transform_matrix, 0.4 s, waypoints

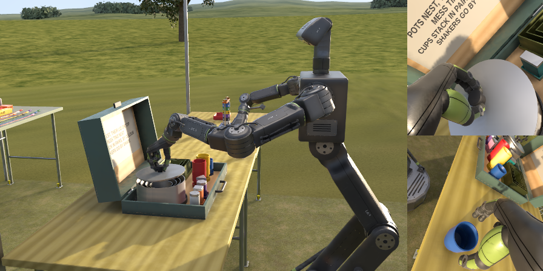R 393 -490 100, 0 0 -100, 24 97 0, 75, tips 15 2 124, 24 92 125, 6 92 125, -10 40 66, -21 39 60. L 627 194 150, 0 0 -100, -97 24 0, 16, tips 16 -31 123, 24 -62 125, 6 -62 125, -10 -43 56, -22 -42 51. Base. Camera 114 1672 668, 21 -95 -24, -98 -22 -2
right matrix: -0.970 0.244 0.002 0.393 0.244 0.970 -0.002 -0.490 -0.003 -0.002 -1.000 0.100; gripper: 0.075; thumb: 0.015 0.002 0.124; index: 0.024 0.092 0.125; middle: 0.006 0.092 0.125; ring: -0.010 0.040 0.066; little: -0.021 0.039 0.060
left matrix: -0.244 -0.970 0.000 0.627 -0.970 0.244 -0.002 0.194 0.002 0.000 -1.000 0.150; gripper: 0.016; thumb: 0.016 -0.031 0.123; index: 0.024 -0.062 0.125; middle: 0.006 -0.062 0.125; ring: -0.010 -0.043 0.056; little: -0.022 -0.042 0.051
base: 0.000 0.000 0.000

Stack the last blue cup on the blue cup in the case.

right matrix: -0.970 0.244 0.002 0.393 0.244 0.970 -0.003 -0.488 -0.002 -0.002 -1.000 0.100; gripper: 0.076
left matrix: -0.244 -0.970 0.000 0.627 -0.970 0.244 -0.002 0.196 0.002 -0.001 -1.000 0.149; gripper: 0.001; thumb: 0.019 -0.046 0.119; index: 0.022 -0.052 0.122; middle: 0.006 -0.054 0.122; ring: -0.011 -0.043 0.056
